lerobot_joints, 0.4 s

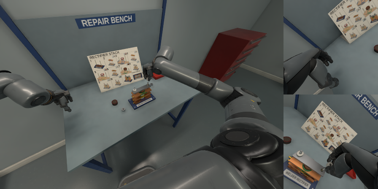R joints 35 66 -30 116 55 -71 36, 607 -245 194, 1 0 -100, 98 21 1, 13, tips 17 32 123, 25 60 125, 6 62 124, -13 42 57. L joints 77 88 -79 112 -113 56 -120, 559 246 172, 1 -1 -100, -99 -13 -1, 53, tips 17 -11 123, 27 -81 125, 6 -81 124, -13 -40 66. Torso joints 689. Base. Head -20 47. Camera 125 -27 594, 64 -23 -73, -34 -94 0
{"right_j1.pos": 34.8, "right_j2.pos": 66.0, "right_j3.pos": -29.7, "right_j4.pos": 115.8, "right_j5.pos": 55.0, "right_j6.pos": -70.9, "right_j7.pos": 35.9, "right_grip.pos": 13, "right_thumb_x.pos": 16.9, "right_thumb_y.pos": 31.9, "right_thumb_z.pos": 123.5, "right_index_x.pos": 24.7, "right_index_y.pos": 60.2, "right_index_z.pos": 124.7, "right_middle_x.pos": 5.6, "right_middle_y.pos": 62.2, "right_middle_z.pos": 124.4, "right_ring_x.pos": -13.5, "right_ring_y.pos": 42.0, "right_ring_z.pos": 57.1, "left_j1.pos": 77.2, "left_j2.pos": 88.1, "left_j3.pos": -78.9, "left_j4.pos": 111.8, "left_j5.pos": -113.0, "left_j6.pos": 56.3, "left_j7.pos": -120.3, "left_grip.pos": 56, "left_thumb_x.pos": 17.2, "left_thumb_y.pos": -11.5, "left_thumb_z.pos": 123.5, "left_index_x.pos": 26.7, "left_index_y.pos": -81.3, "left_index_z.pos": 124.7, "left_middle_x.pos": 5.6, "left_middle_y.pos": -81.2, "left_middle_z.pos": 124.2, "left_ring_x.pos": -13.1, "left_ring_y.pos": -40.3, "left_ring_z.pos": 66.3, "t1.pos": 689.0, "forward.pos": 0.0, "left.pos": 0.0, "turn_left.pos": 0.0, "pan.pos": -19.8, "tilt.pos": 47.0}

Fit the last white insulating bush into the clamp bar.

{"right_j1.pos": 34.0, "right_j2.pos": 66.0, "right_j3.pos": -29.9, "right_j4.pos": 116.1, "right_j5.pos": 54.3, "right_j6.pos": -70.4, "right_j7.pos": 36.1, "right_grip.pos": 0, "right_thumb_x.pos": 18.0, "right_thumb_y.pos": 44.2, "right_thumb_z.pos": 119.7, "right_index_x.pos": 24.2, "right_index_y.pos": 54.1, "right_index_z.pos": 122.8, "right_middle_x.pos": 5.6, "right_middle_y.pos": 56.5, "right_middle_z.pos": 122.3, "right_ring_x.pos": -13.2, "right_ring_y.pos": 41.3, "right_ring_z.pos": 57.5, "left_j1.pos": 77.2, "left_j2.pos": 88.1, "left_j3.pos": -78.9, "left_j4.pos": 111.8, "left_j5.pos": -113.0, "left_j6.pos": 56.3, "left_j7.pos": -120.3, "left_grip.pos": 56, "left_thumb_x.pos": 17.3, "left_thumb_y.pos": -11.0, "left_thumb_z.pos": 123.5, "left_index_x.pos": 27.1, "left_index_y.pos": -81.8, "left_index_z.pos": 124.7, "left_middle_x.pos": 5.6, "left_middle_y.pos": -81.9, "left_middle_z.pos": 124.2, "left_ring_x.pos": -13.3, "left_ring_y.pos": -40.3, "left_ring_z.pos": 65.9, "t1.pos": 689.0, "forward.pos": 0.0, "left.pos": 0.0, "turn_left.pos": 0.0, "pan.pos": -19.7, "tilt.pos": 47.0}
